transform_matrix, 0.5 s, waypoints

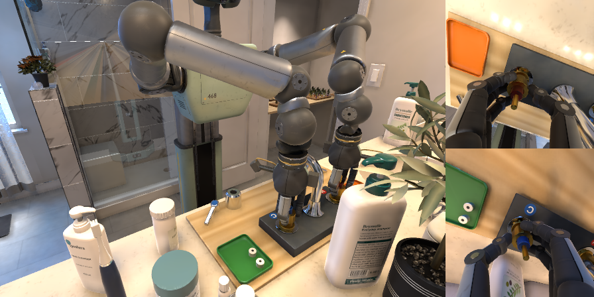R 559 -97 82, -4 8 -100, -51 85 9, 29, tips 0 -21 144, 23 10 143, 0 26 147, -23 15 145. L 558 108 84, -3 9 -100, 27 -96 -9, 30, tips 0 22 144, 23 -14 144, 0 -26 147, -23 -12 144. Base. Camera 863 -468 467, -77 48 -41, 53 85 -1
right matrix: -0.858 -0.512 -0.038 0.559 -0.513 0.855 0.078 -0.097 -0.007 0.086 -0.996 0.082; gripper: 0.029; thumb: 0.000 -0.021 0.144; index: 0.023 0.010 0.143; middle: 0.000 0.026 0.147; ring: -0.023 0.015 0.145
left matrix: 0.962 0.271 -0.030 0.558 0.272 -0.958 0.090 0.108 -0.005 -0.094 -0.996 0.084; gripper: 0.030; thumb: 0.000 0.022 0.144; index: 0.023 -0.014 0.144; middle: 0.000 -0.026 0.147; ring: -0.023 -0.012 0.144
base: 0.000 0.000 0.000

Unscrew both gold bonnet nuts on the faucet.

right matrix: 0.065 -0.995 -0.082 0.560 -0.998 -0.065 0.000 -0.092 -0.005 0.081 -0.997 0.083; gripper: 0.014; thumb: 0.000 -0.009 0.140; index: 0.023 0.012 0.144; middle: 0.000 0.014 0.144; ring: -0.023 0.013 0.144
left matrix: 0.202 0.975 -0.090 0.561 0.979 -0.200 0.025 0.111 0.006 -0.094 -0.996 0.084; gripper: 0.015; thumb: 0.000 0.010 0.140; index: 0.023 -0.013 0.145; middle: 0.000 -0.011 0.144; ring: -0.023 -0.013 0.145
base: 0.000 0.000 0.001
